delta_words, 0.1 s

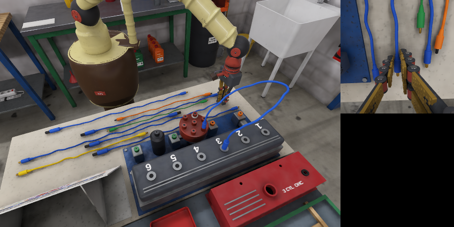R 245 627 620, 0 100 0, -36 0 93, 12. Base. Camera 659, -2 76 65, 100 2 0

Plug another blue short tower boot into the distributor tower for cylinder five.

R left 4 up 39 near 4 tipnear 3 ccw 3 tipleft 7 close 12 B500500500
